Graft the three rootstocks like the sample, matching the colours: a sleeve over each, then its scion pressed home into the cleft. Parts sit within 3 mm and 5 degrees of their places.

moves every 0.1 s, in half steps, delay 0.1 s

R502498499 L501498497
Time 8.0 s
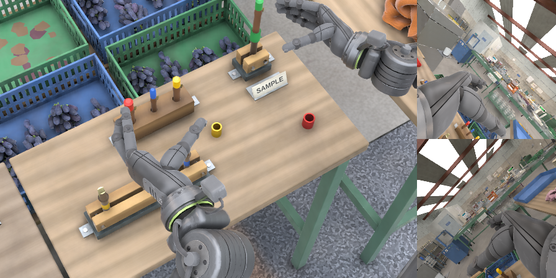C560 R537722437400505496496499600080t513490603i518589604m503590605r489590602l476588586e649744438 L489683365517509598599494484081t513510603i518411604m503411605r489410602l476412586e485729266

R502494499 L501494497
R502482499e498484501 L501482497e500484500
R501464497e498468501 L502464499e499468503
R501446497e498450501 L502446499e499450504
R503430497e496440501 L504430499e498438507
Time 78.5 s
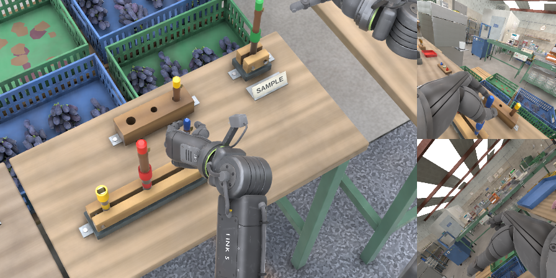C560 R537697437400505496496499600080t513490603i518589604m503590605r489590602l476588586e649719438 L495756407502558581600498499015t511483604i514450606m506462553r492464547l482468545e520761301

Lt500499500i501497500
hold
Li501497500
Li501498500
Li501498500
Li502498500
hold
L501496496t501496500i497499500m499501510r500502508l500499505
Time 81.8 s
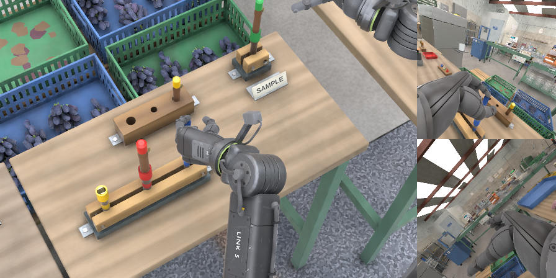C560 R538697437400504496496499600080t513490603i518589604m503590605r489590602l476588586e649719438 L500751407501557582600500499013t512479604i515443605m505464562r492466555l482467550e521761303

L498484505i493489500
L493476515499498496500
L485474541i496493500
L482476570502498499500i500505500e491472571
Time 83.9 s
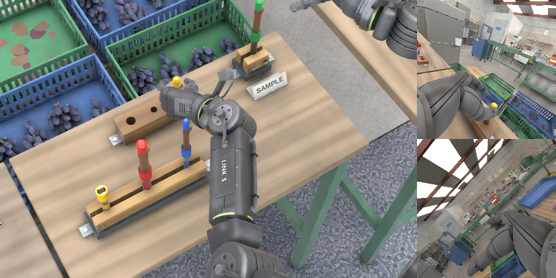C560 R537697438400505496496499600080t513490603i518589604m503590605r489590602l476588586e649719438 L490774443496555584600500505016t512481604i513440605m505464562r492466555l482467550e519745332

hold
L501504502
L500512506e501488516
L500524513e505480526
L500532519498500501500e508472535
L498534520e514472540
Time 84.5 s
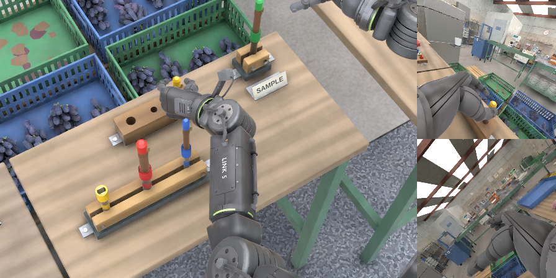C560 R537697437400505496496499600080t513490603i518589604m503590605r489590602l476588586e649719438 L490777445496555584600500505016t512481604i513440605m505464562r492466555l482467550e520743335

L497528516e515474537
L499518509
hold
hold
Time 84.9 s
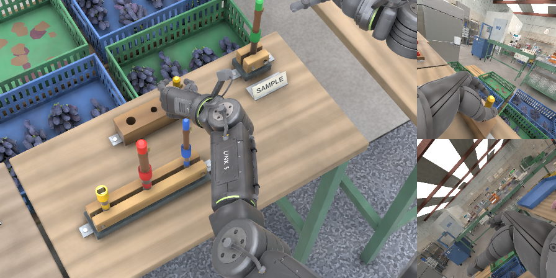C560 R537697438400505496496499600080t513490603i518589604m503590605r489590602l476588586e649719438 L489781448496555583600500505016t512481604i513440605m505464562r492466555l482467550e521740339

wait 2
Lt500498500i500502500
Lt500496500i500504500
Lt500496500
Lt500496500i500504500
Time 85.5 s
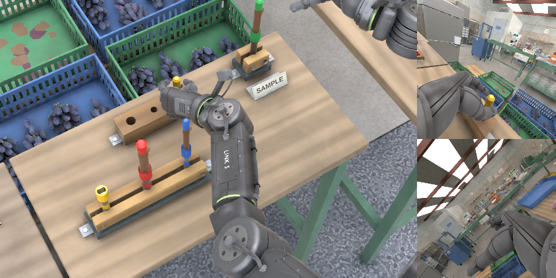C560 R537697438400505496496499600080t513490603i518589604m503590605r489590602l476588586e649719438 L489781448496555583600500505012t512478604i513443605m505464562r492466555l482467550e522740340

Lt500496500i500504500
Lt500496500i500504500
Lt500496500i500504500
Lt500496500i500504500
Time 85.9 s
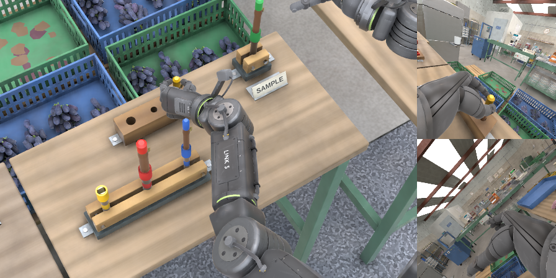C560 R537697438400505496496499600080t513490603i518589604m503590605r489590602l476588586e649719438 L489781448496555583600500505006t513474605i513447605m505464562r492466555l482467550e522740340

Lt500495500i500504500
Lt500497499i500503499
Lt501493497i501507497m500500498r500500499l501500498
Lt501489496i502512496m500500497r500500497
L501496497i502511496
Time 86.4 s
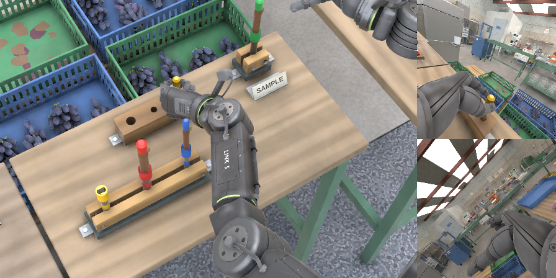C560 R537697438400505496496499600080t513490603i518589604m503590605r489590602l476588586e649719438 L489781448496555583600500505004t513472604i513448605m505464561r492466554l482467549e522740340

L501486496m500500497l501500498
L501472496502500499500m500500497r500500498e483490495
L501450496t501488496r500500498l500500498e471486491
L499430496
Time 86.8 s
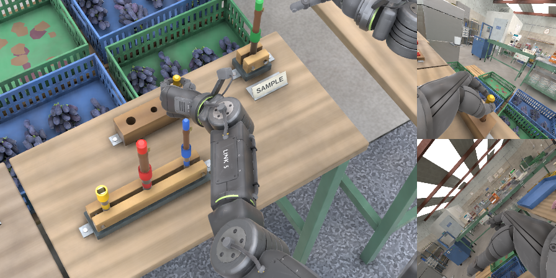C560 R537697438400505496496499600080t513490603i518589604m503590605r489590602l476588586e649719438 L489778448496555583600500505003t513472604i513449605m505464557r492466551l483467547e519739339

L497406492501500502500m500500497r500500498l500500498
L495386487499500503500
L486378467498500505500
L476384443496500506500t501489497m500499498r500499498l500499498e434476451
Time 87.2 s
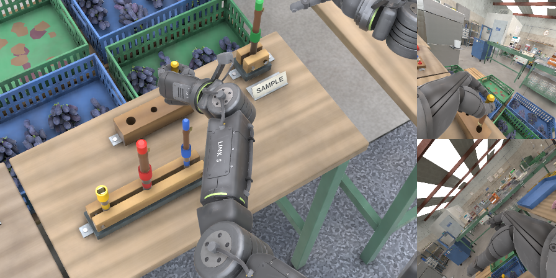C560 R537697438400505496495499600080t513490603i518589604m503590605r489590602l476588586e649719438 L489763446495555583600501505003t513472604i513448605m505463554r492466550l482467545e513736335

L460404416494500508500e426480428
L451426394493500509500e424486410
L444450380493500509500e430492395
L438468371491500511500r499499499l500499499e437496386
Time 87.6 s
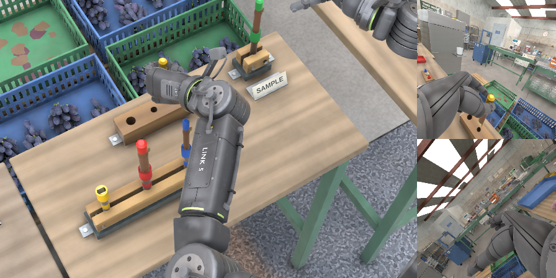C560 R537697437400505495495499600080t513490603i518589604m503590605r489590602l476588586e649719438 L482750432493558581600505505004t513472604i513449605m505462553r492466548l482466543e501734323

L438484369491500511500e445494379
L437494367491500511500e453492377
L437502367493500509500e461490374
L438504369493500509500e469486375
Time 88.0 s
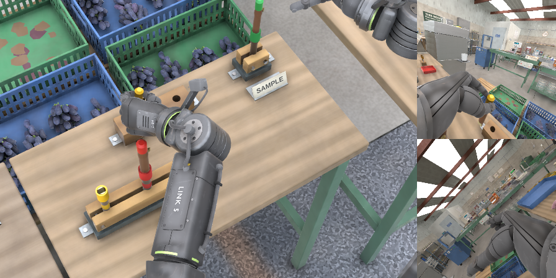C560 R537697437400505495495499600080t513490603i518589604m503590605r489590602l476588586e649719438 L472748413489561579599511505004t513472604i513449605m505462553r491465547l482465543e493733304

L440504377493500509500e476482381
L446504387494500506500e484478391
L453500402496500506500
L461496418495500504500
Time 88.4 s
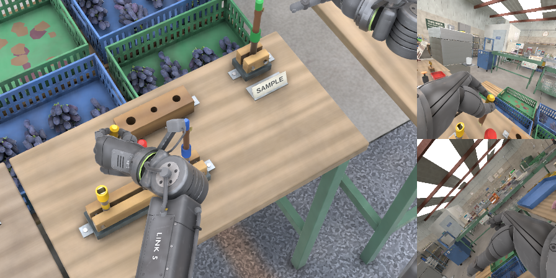C560 R537697437400505496495499600080t513490603i518589604m503590605r489590602l476588586e649719438 L462748395487563577599516504004t513472604i513449605m505462553r491465547l482465543e489730287

L472494438497500503500
L480492454
L488494472
L495496485
